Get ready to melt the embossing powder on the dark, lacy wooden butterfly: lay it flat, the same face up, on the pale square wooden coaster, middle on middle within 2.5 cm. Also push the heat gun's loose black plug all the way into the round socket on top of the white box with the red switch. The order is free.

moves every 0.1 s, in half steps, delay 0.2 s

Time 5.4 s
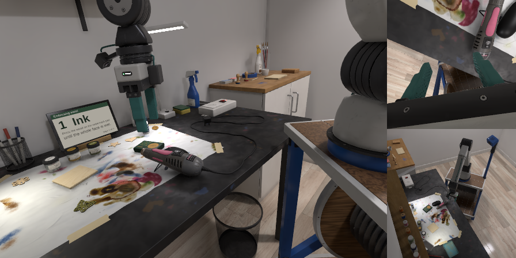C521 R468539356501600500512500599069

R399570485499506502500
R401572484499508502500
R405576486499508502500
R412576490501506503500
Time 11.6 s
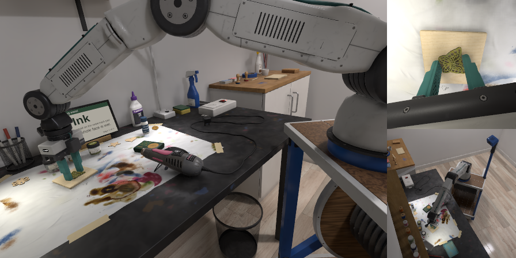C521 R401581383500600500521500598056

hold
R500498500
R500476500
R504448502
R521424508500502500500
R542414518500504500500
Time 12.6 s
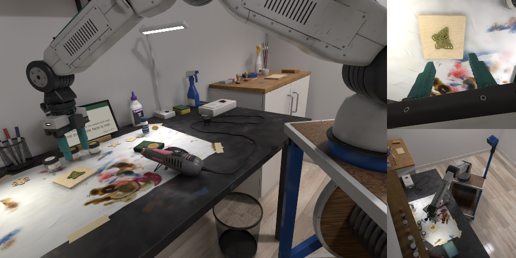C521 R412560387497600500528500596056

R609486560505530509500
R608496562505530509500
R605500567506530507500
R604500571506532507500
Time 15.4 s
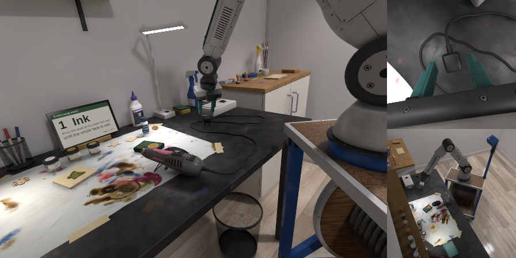C521 R509569473490593534596500528049

R500528500
R500528500
R498522499
R501512498
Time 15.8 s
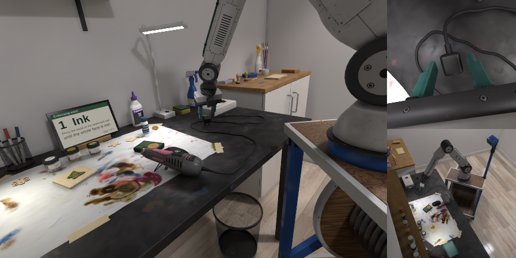C521 R509575473490593534596500528049

hold
R500500500
hold
R500500500500500500460
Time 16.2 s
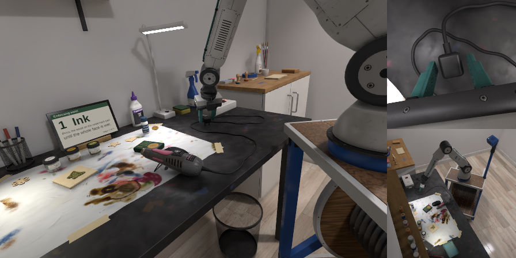C521 R509577473490593534596500528049

R500498500500500500460
R500500500500500500460
R500500500
hold
R500498500500500500466
R502496501
R503478504
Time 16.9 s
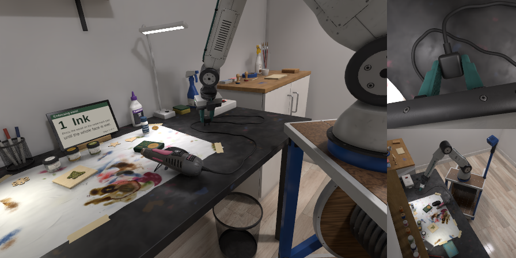C521 R509577473490593534596500528033

R501458507500498500500
R501442512500494500500
R503438521500490500500
R508446539500486500500
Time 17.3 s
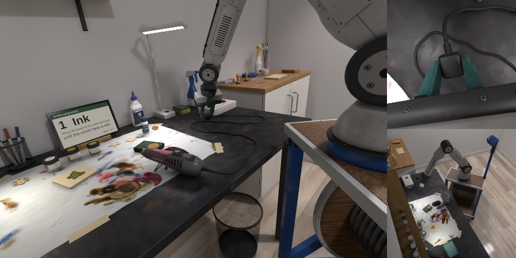C521 R509571474489593534596500529033

R514460560500482500500
R518474584500480500500
R520486602501478498500
R522494608503474499500
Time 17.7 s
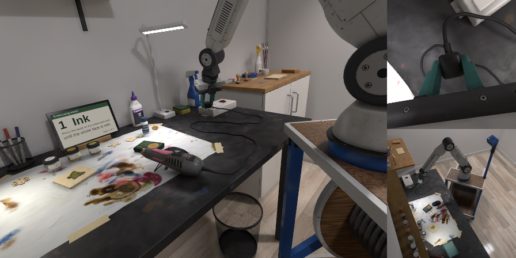C521 R511560484485593533592501540033

R521496605502474501500
R520502598502478501500
R517510585500484500500
R514512564501490498500
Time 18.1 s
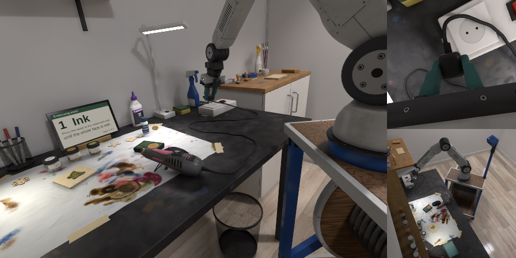C521 R516559508480593529583500556033

R509510542
R506504520
R502502505502500501500
R500500500
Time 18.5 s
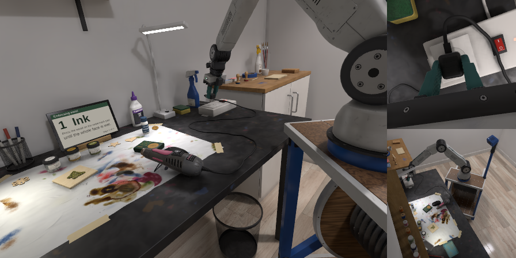C521 R518561520479594528579500561033

hold
hold
R499504497500494500500
R499508497500490500500
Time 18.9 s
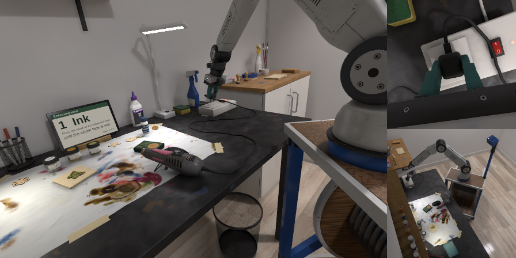C521 R518562520478593529579500561033

R499508497500488500500
R499508497500488500500
R499510497498490499500
R499514497498494499500
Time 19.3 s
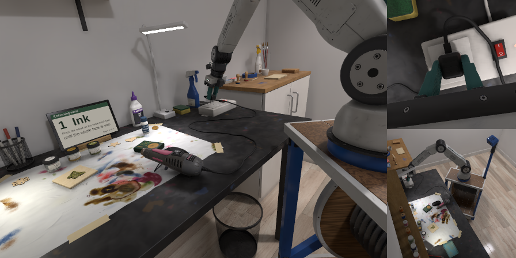C521 R518563520476593527574500568033

R501516498
R500520500
R500522500
R500524500
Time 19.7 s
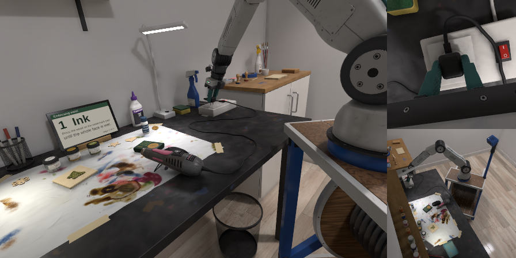C521 R518567519475594525572500570033

R500524500
R500524500
R500526500
R500522500
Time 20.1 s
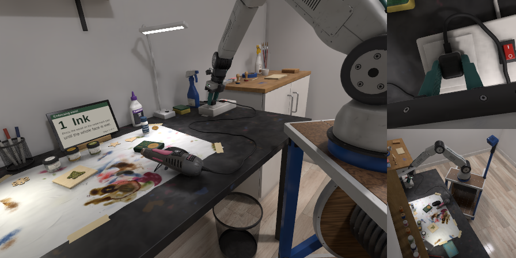C521 R518570519476594525572500570033

R500508500
R500494500
R500492500502500501500
R500490500
hold
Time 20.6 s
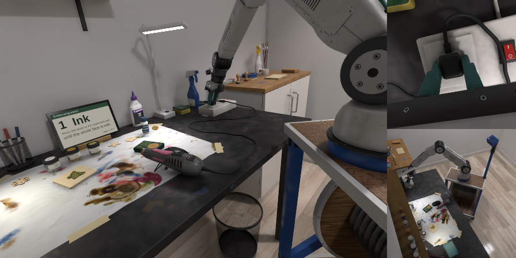C521 R518570519476594525572500570033

hold
R500490500502500501523
hold
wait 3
R500502500
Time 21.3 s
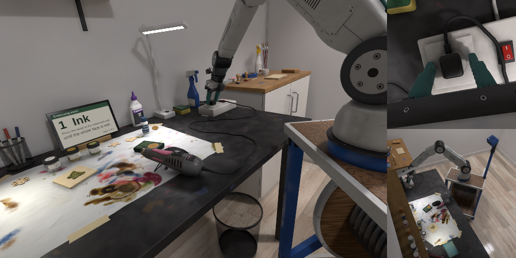C521 R518568519475593526572500570056

R501492498
R504474495
R509456491500500500506
R513444482
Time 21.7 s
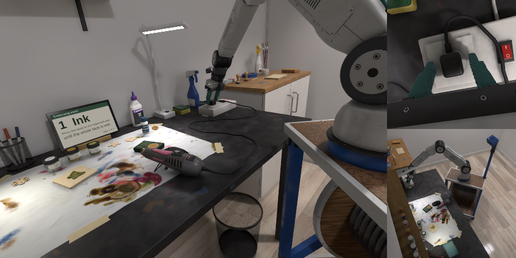C521 R518566519475593526572500570056

R515438472500500500518
R519444465
R517458464498500499515
R514468471
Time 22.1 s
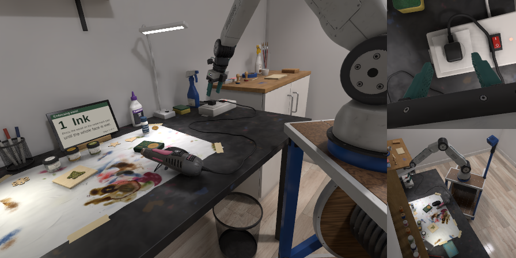C521 R522552512475593526572500570079

R509480482
hold
hold
hold
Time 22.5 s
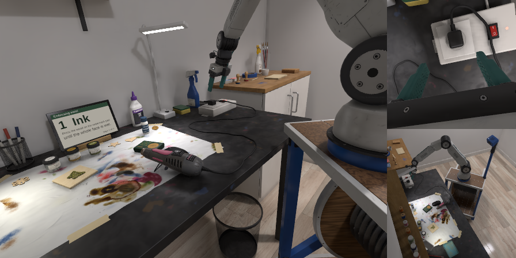C521 R524549509475593526572500570079

hold
hold
hold
hold
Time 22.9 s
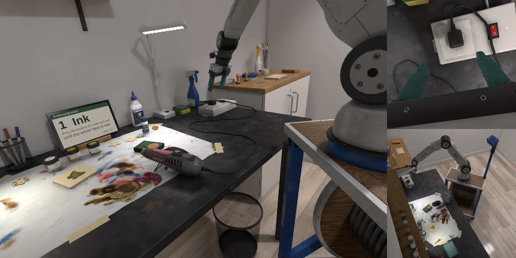C521 R524549509475594525572500570079

hold
hold
hold
hold
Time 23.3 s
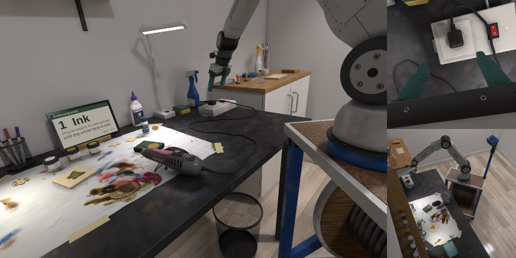C521 R524549509475594525572500570079

done
